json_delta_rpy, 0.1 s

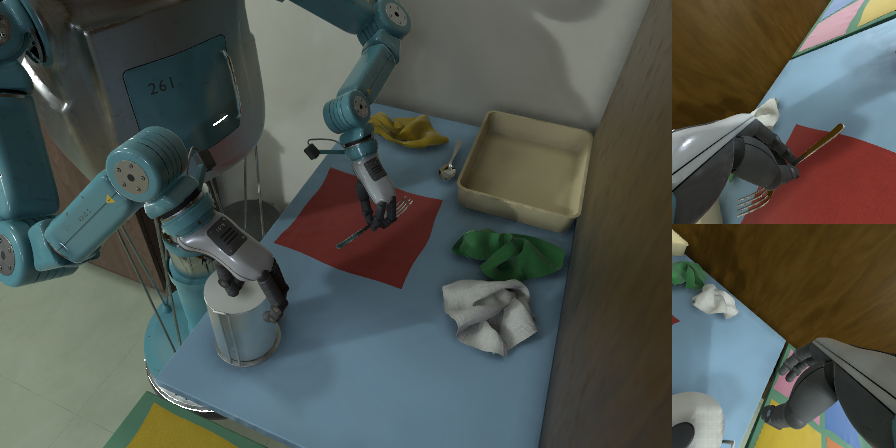R 511 -171 1033, 0 0 -100, 96 26 0, 49, tips 15 15 124, 21 79 125, 4 79 125. L 421 185 868, 1 0 -100, -99 11 -1, 2, tips 16 -37 124, 21 -53 126, 5 -53 125. Base. Camera 889 -395 1582, -50 51 -70, 71 70 0

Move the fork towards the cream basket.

{"left": {"position": {"x": -1.0, "y": 7.3, "z": -2.5}, "rotation": {"roll": -0.1, "pitch": 0.0, "yaw": 3.5}, "grip": 0.00}}
